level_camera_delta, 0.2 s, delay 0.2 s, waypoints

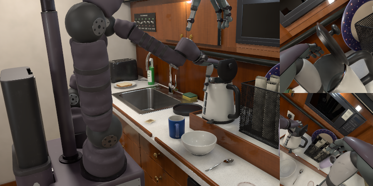R 215 56 925, 0 100 0, 90 0 43, 114, tips 15 -24 137, 21 109 141, 4 109 141, -13 110 136, -28 111 118. L 353 349 1241, 27 96 -2, -87 23 -44, 114, tips 16 40 128, 21 -125 131, 4 -125 131, -12 -126 126, -30 -126 108. Camera 526, -2 29 96, 100 6 0

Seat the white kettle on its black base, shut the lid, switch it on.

R499500500 L501509498500500500500t500498501i500503502m500503502r500503502l500503503
